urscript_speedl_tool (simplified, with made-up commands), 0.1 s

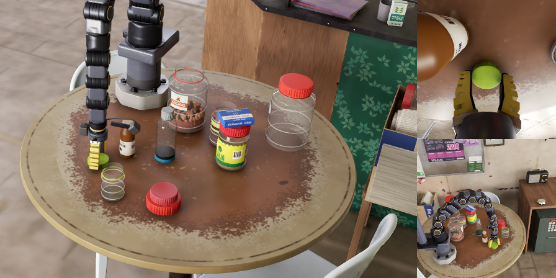R -199 1078 1463, 0 100 2, -12 2 -99, 48. Camera 1097, 5 56 83, 100 -8 0

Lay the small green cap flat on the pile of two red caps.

speedl(in_tool([0.003, 0.005, -0.091, 0.00, 0.00, 0.00]), a=5)
rq_move(170)
